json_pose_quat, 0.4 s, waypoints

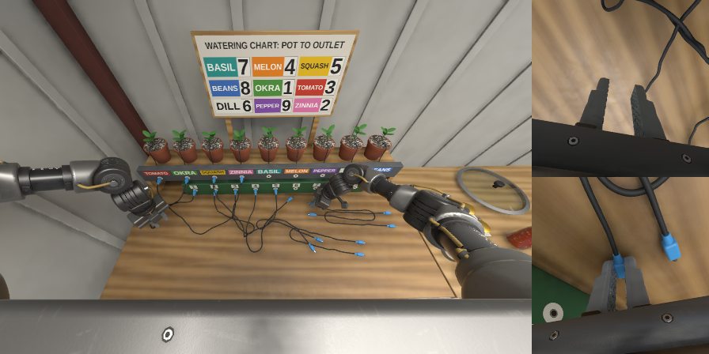R 557 -232 17, 12 30 -95, -93 37 0, 12. L 416 409 132, 7 8 -99, 78 -63 0, 27. Base. Head 0 52. Camera 126 0 780, 62 0 -79, 0 -100 0
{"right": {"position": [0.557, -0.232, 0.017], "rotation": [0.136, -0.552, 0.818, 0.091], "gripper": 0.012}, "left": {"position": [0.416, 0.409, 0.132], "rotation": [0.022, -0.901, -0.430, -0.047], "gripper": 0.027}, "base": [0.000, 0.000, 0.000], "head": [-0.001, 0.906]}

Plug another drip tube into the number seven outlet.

{"right": {"position": [0.559, -0.235, 0.086], "rotation": [0.142, -0.476, 0.864, 0.080], "gripper": 0.000}}
